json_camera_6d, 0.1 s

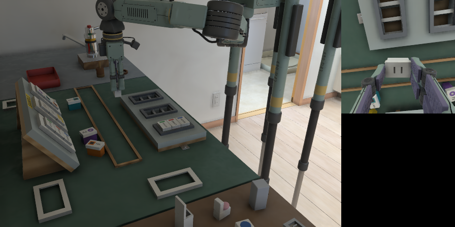R -186 -106 1112, -1 88 47, 31 45 -84, 43. Base. Camera 540, 0 -88 -47
{"arm": {"position": [-0.186, -0.106, 1.112], "rotation": [0.952, -0.132, 0.277, 0.307, 0.449, -0.839], "gripper": 0.043}, "base": [0.000, 0.000, 0.000]}

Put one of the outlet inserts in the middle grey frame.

{"arm": {"position": [-0.130, -0.086, 1.086], "rotation": [0.929, -0.176, 0.325, 0.370, 0.432, -0.822], "gripper": 0.031}, "base": [0.000, 0.000, 0.000]}
